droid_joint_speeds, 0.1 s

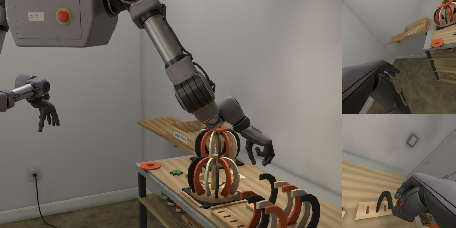R joints -26 35 96 -8 -69 100, 277 -572 216, 2 -3 -100, 17 -99 3, 18, tips 15 30 124, 22 63 125, 5 64 126, -11 40 66, -27 38 59. L joints -20 14 117 8 -59 7, 372 324 259, 0 0 -100, -100 0 0, 96, tips 15 12 123, 26 -105 124, 5 -106 125, -16 -106 122, -40 -102 103. Torso joints 789. Base. Camera -1172 -693 697, 93 28 -21, 29 -96 0

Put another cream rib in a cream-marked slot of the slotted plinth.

[0.56, 0.05, -0.79, 0.44, -0.59, 0.81, 0.81, 0.000, 0.000, 0.000, 0.000, 0.000, 0.000, 0.000, 0.000, 0.000, 0.000, 0.000, 0.000, 0.000, 0.000, 0.000, 0.00, 0.01, 0.00, 0.00, 0.00, 0.01, 0.00, 0.000, 0.000, 0.000, 0.000, 0.000, 0.000, 0.000, 0.000, 0.000, 0.000, 0.000, 0.000, 0.000, 0.000, 0.000, -0.001, 0.000, 0.000, 0.00]
